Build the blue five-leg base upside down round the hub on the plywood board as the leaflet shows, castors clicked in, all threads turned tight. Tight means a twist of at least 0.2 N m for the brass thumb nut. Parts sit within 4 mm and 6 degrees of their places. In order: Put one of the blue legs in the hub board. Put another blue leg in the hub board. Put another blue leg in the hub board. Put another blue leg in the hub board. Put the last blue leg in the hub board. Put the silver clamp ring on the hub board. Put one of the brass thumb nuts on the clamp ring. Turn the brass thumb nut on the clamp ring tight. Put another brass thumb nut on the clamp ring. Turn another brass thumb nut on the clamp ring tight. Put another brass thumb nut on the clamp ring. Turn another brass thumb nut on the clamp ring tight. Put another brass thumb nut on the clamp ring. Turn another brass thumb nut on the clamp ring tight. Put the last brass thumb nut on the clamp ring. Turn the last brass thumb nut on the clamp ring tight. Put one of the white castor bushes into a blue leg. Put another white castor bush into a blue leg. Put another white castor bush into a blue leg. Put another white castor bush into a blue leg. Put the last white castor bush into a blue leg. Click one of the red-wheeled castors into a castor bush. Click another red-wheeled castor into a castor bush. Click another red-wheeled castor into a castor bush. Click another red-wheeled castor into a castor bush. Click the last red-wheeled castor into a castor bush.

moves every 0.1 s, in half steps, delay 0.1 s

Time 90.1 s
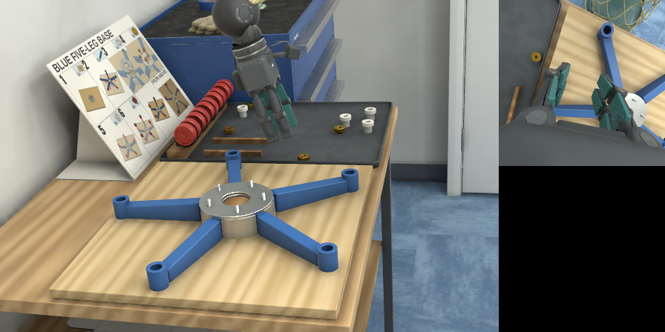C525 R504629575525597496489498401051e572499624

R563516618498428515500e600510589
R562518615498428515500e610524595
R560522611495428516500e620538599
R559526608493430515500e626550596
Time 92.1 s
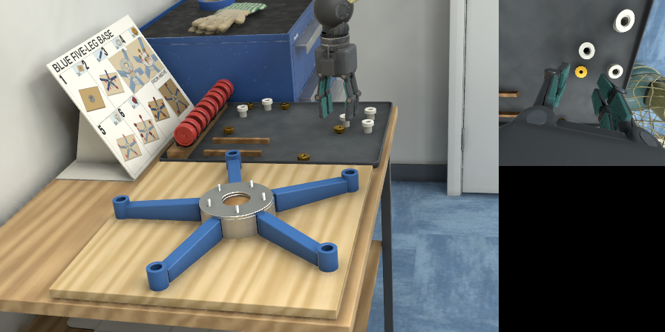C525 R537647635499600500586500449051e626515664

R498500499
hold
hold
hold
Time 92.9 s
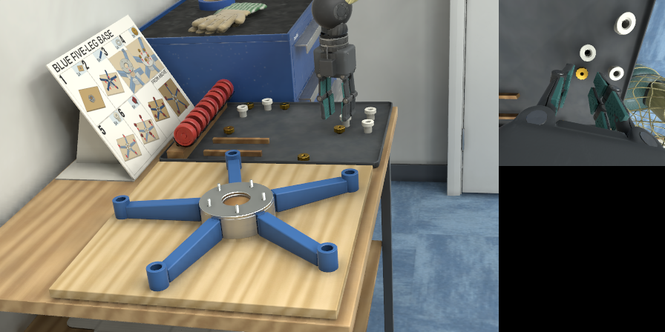C525 R536648636500600500586500449038e625515664

R502530501e488516504
R500534500e483518504
R500528500e485514502
R500520500e488508500
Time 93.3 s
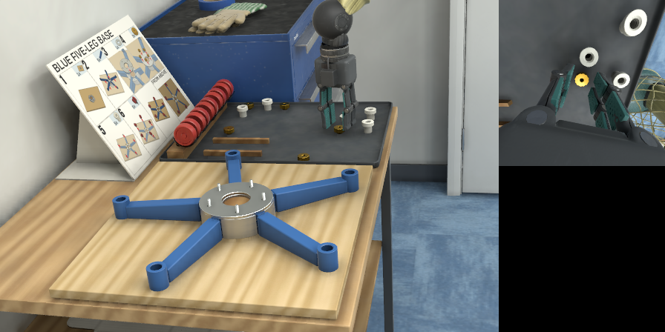C525 R536654636500600500586500450038e623517665

Re496502500
hold
hold
hold
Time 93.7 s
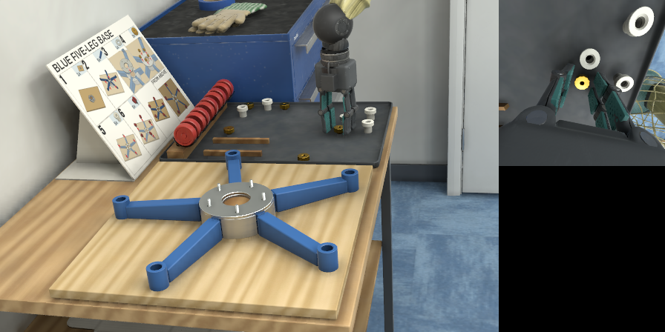C525 R536656637500600500586500450038e621518664

R499500497500500500463
hold
hold
hold
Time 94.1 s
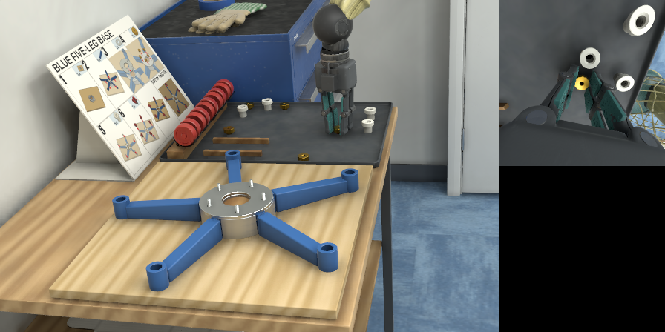C525 R536656636500600500586500450023e621518664

R500496500
R497480493
R492464483e506484494
R480454457500492500500e486474484
R467454429501480498500e461472475
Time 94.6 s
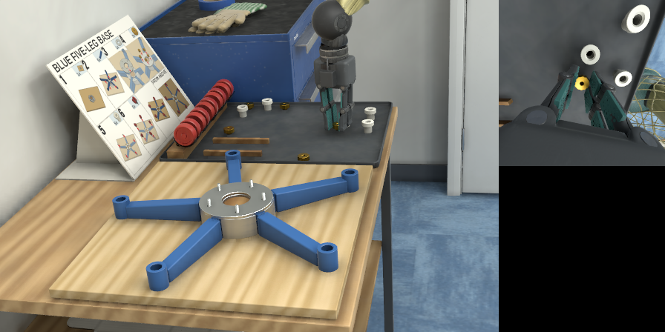C525 R536653635500600500586500450023e622517664

R454458407501456498500e444472469
R450464395500430500500e435482468
R448464391497414501500e433488467
R448468391497406501500e433494467
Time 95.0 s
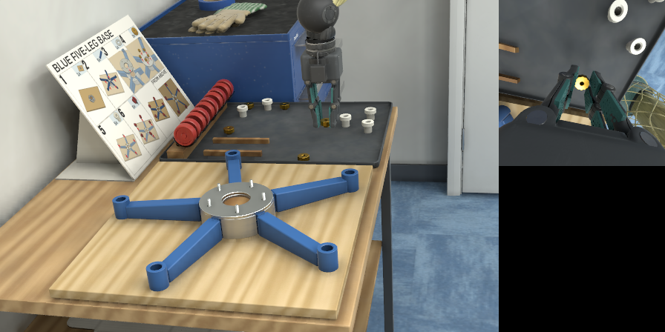C525 R527644617501600501598500479023e610511657

R446470390497404501500e429496462
R446472390497402501500e429496460
R446474390497402501500e429502460
R446476390497402501500e428506457
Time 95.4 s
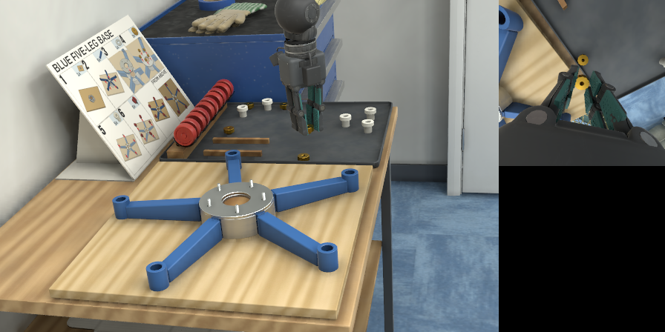C525 R515637593501600501587499549023e594509649

R446478390497402501500e427508454
R447480389496404502500e428512450
R446482388497404501500e427516447
R446486388497402501500e426520444
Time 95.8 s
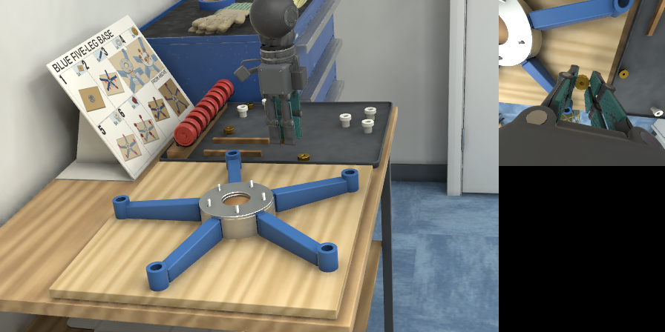C525 R503632570500600501533499594023e577510638

R444490389497402501500e426524441
R444494389497406501500e426528437
R446502390499414502500e428532434
R448510394498428503500
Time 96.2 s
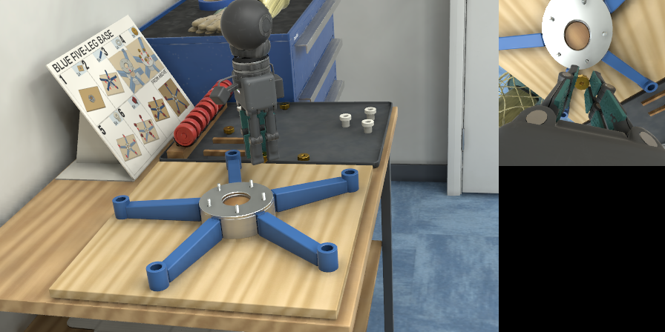C525 R491630546501600500462500593023e561515624

R457518411499454502500
R466526431499478502500
R479528458499492502500
R490524482
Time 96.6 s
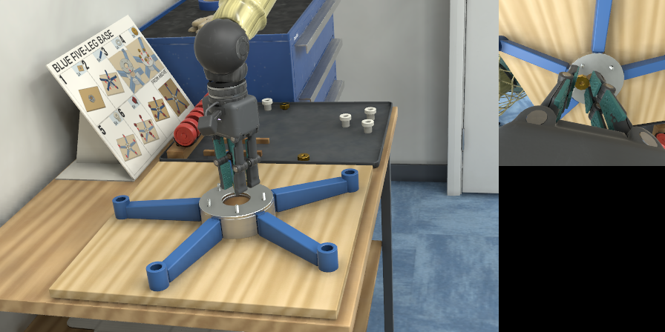C525 R482634526501600501431500572023e547521610

R496514495
hold
R500500500
hold
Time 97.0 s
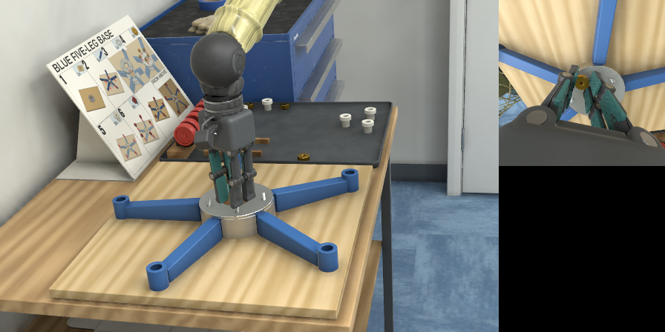C525 R480637524500600500430500572023e545523607

hold
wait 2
R501500503
R500502504
R501506503
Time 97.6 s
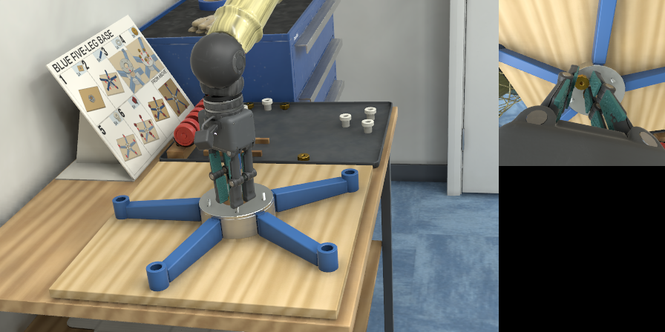C525 R480637524500600500430500572023e545523607

R500508500e498512506
R501510498e497512505
R500510500e497508501
R500510500e498504499
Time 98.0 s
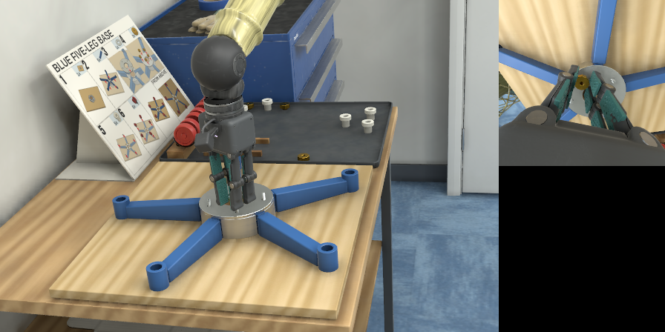C525 R480639524500600500430500572023e545524608

R500510500
R500510500
R502508501
hold
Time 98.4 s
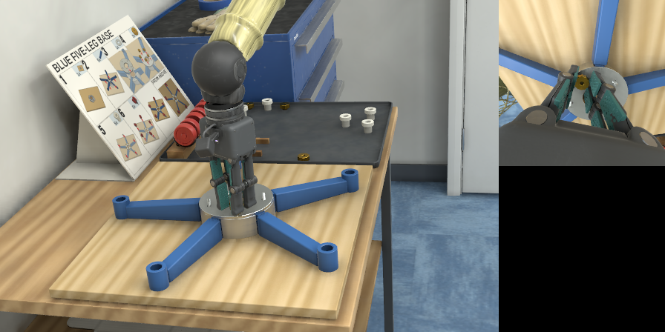C525 R480641524500600500430500572023e544525608

R500500500
hold
hold
hold
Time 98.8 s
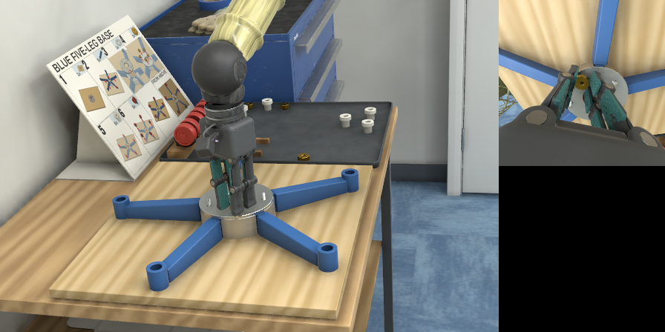C525 R480641524500600500430500572022e544525608

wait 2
R501500503500544500500
R501500503500590500500e502474482
R499500502501606498500
R499500502503608499500e500466469
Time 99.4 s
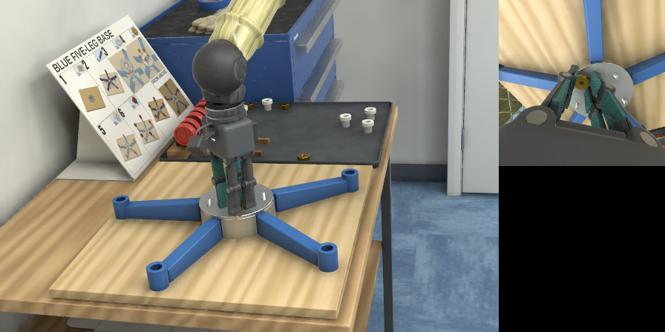C525 R480641524500600499457500590022e544522606

R499500502503608499500
R499500502502608501500
R501500503502610501500e501458461
R500500504503612499500
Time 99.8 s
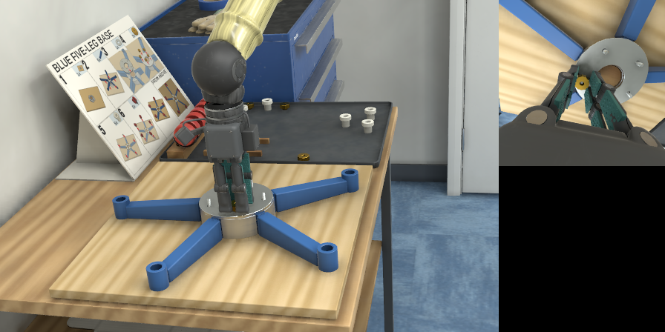C525 R480641524500600499534501594022e545515599

R500500504503614499500
R500498504503614499500e505456444
R500498504503614499500
R500498504503616499500
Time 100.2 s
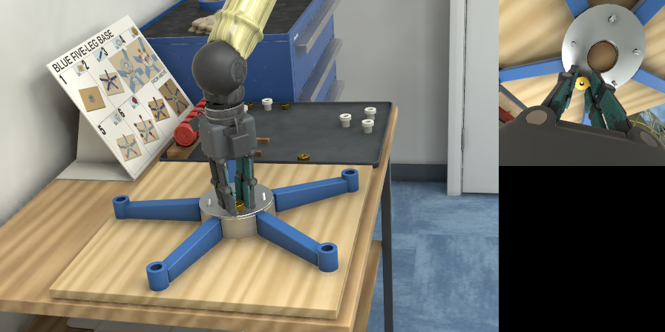C525 R481641524500600499593501537022e545506590

R500498504506618499500e505454425
R500498504506620499500
R500498504503620499500
R500498504503620499500
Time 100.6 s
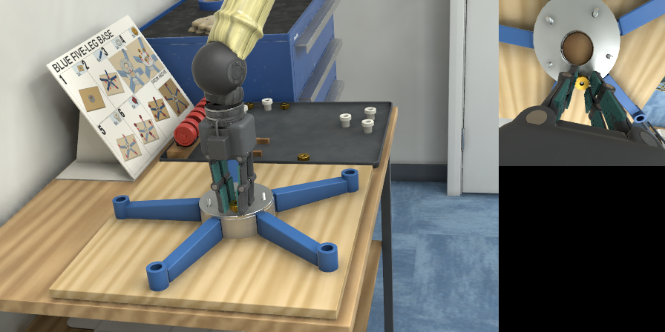C525 R481641524500600499588500453022e546497575

R498498506503620499500
R498496506503620499500
R498496506503618499500e512478413
R498496506504618500500
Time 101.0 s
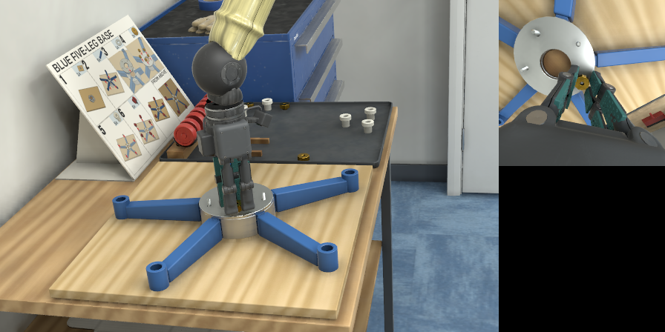C525 R481641524500600499519499402022e548490558

R498496506504620500500
R497496505504620500500e512490413
R497496505503620499500
R496496507503620499500
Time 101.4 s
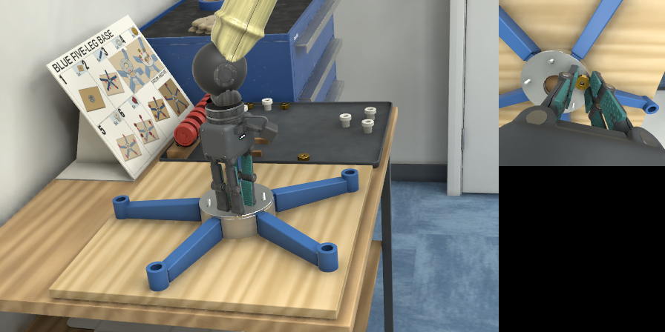C525 R481641524500600499436499423022e550488541

R496494507504616500500e515500417
R497494505504606500500e511500445
R497494505503596502500e506498471
R496494507502592501500e503498492
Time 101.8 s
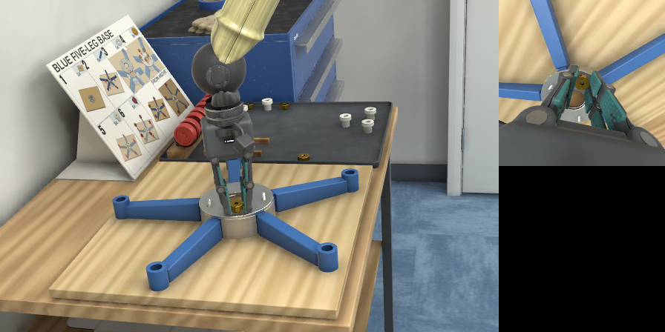C525 R481642523501600499400501497022e552488527

R496494507502592501500e501498498
R496494507502592501500e503498495
R496496507502592501500e504498490
R496496507502592501500e503498495
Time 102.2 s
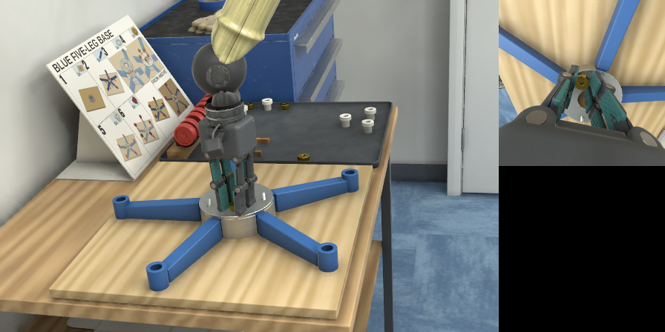C525 R481642523501600499420501560022e552488526

R496496507502576501500e504498493
R496494507502540501500e504498493
Re503498495
hold
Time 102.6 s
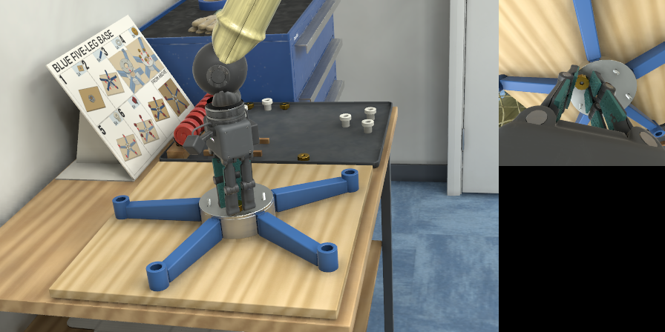C525 R481642523500600499460501592022e552488525

hold
R500500500500500500500
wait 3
R500500500
hold
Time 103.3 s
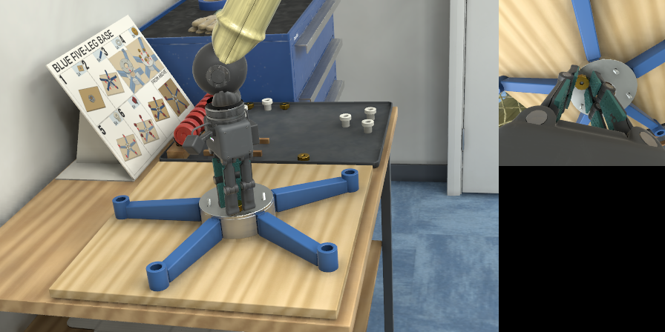C525 R481642523500600499461501592022e552488525

hold
hold
R500500500500500500510
R500500500500500500509
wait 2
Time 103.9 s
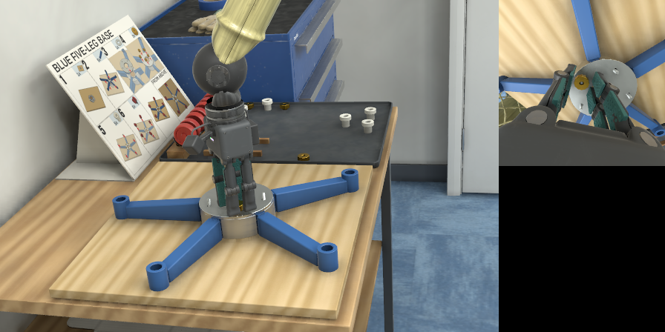C525 R481642524500600499461501592032e552488525

R500498500502492501500
R499498502502450501500
R498496503502406501500
R498498506500386500500e488498582
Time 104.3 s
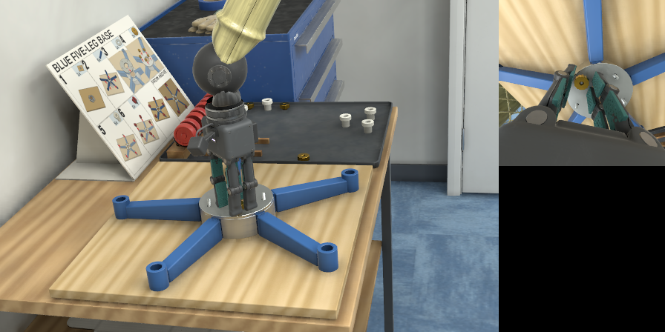C525 R481641524500600500439500579032e552488527

R501500503500382500500
R500500500500382500500e487508589
R502500497499384497500
R501500498499384497500
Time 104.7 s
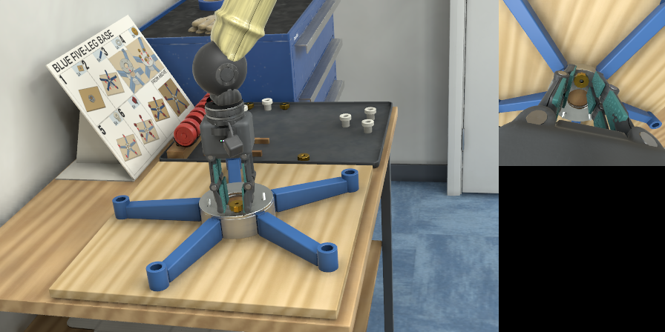C525 R481641524500600500400500502032e550488544

R500500500500382500500e487520584
R501500498500382500500
R500500500498384499500
R500502500498384499500e490536583
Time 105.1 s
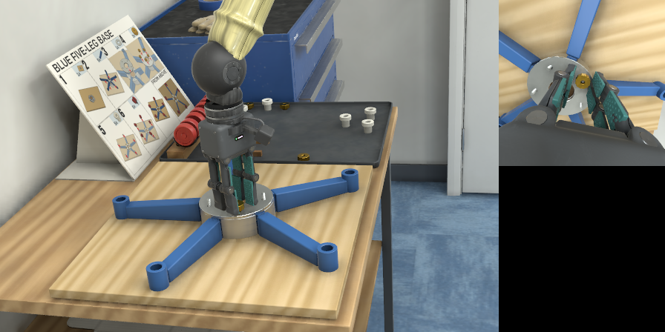C525 R481641524500600500435501424032e547492562

R500502500498382499500
R501502498498382499500e492542576
R501500498500384500500e493542571
R501500498500384500500
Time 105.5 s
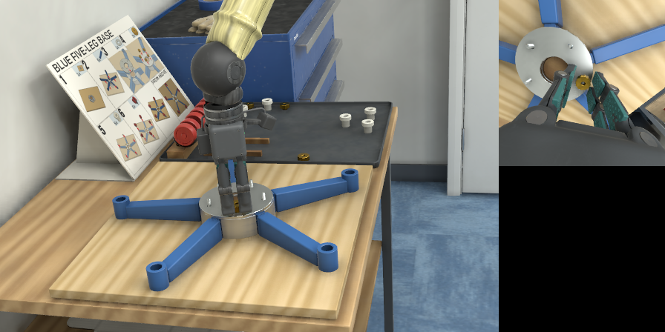C525 R480641524501600500518500402032e546500580

R501500498498382499500
R501502498498384499500e496546559
R501502498497388501500
R500500500499390502500e499542547
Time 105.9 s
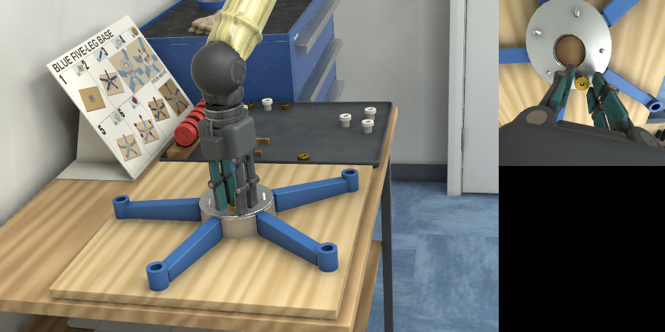C525 R480641524500600500587500450032e544509593

R501500498500392500500
R503500499500392500500
R501500498498392499500e499536535
R501500498498394499500
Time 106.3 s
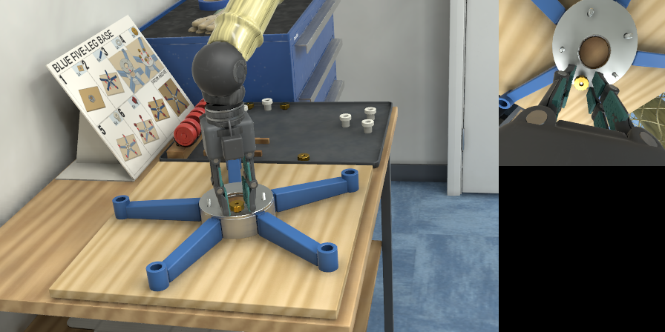C525 R480641524500600500596500529032e544517601

R500502500500394500500e499536528
R501500498499394502500
R501500498497396501500e501532524
R500500500498396499500
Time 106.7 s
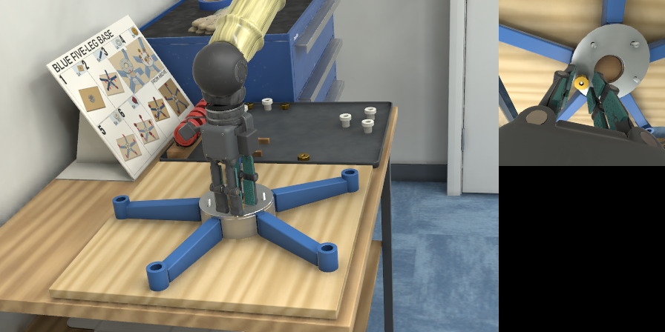C525 R480641524499600500546500589032e544525607

R500502500500398500500e501530522
R501500498500398500500
R501500498500398500500e499528516
R500500500499398502500
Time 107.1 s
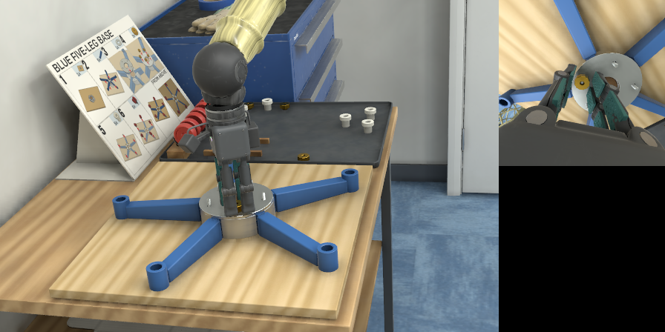C525 R481641524500600500471500596032e544531611

R500500500497416501500
R500498500500456500500
hold
hold
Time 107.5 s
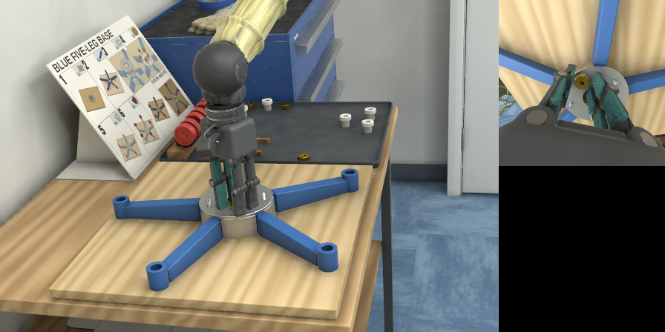C525 R481641524500600500430500571032e544534614

hold
R500500500
R501500498500500500469
R501500498
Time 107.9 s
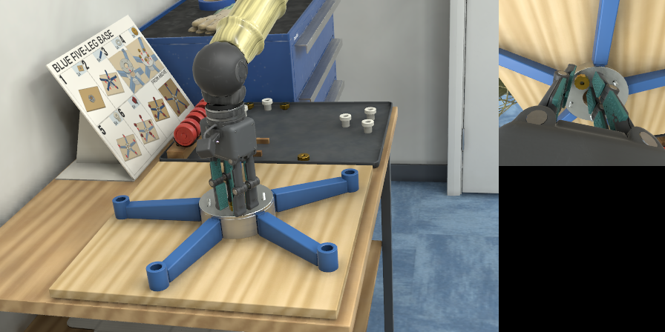C525 R480641524500600500430500572031e544534613

hold
hold
R500500500500506500500
R500500500500540500500e500500500
